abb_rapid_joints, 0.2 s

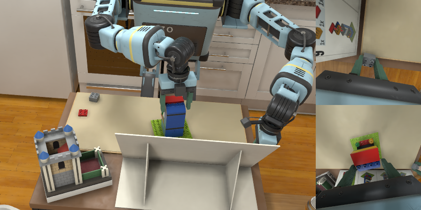R joints 120 4 -82 68 90 -97 -130, 561 18 144, 1 2 -100, -24 97 2, 74. L joints 117 38 -100 65 104 -74 -72, 636 288 23, 3 -19 -98, -99 10 -5, 31. Torso joints 403. Base. Camera 1503 -28 956, -76 -1 -65, -6 100 5
T_ROB_R: MoveAbsJ [119.9,4.3,-82.0,68.0,89.5,-97.1,-130.3], vmax, fine, tool0;
T_ROB_R: g_MoveTo 74.5;
T_ROB_L: MoveAbsJ [116.6,38.3,-100.3,64.7,103.7,-73.8,-72.0], vmax, fine, tool0;
T_ROB_L: g_MoveTo 30.7;
Set_torso [402.8];
Set_base [0.0,0.0,0.0];

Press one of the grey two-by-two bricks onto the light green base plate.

T_ROB_R: MoveAbsJ [120.1,4.2,-81.8,67.9,89.6,-97.3,-130.3], vmax, fine, tool0;
T_ROB_L: MoveAbsJ [116.8,38.4,-100.2,64.9,103.7,-74.1,-71.9], vmax, fine, tool0;
T_ROB_L: g_MoveTo 0.5;
